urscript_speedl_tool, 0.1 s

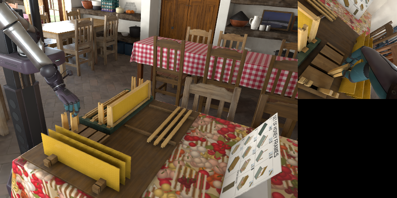R -345 598 983, 0 100 0, 88 0 -48, 5, tips 14 36 124, 24 56 125, 5 56 126, -10 41 58, -21 40 53. Base. Camera 1526, 2 45 89, 100 -5 0

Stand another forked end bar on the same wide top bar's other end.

speedl(in_tool([0.027, -0.003, -0.010, 0.00, 0.00, 0.35]), a=5)
rq_move(255)
set_thumb([0.000, 0.000, 0.000])
set_index([0.000, 0.000, 0.000])
set_middle([0.000, 0.000, 0.000])
set_ring([0.000, 0.000, 0.000])
set_little([0.000, 0.000, 0.000])
set_base([0.000, 0.000, 0.00])
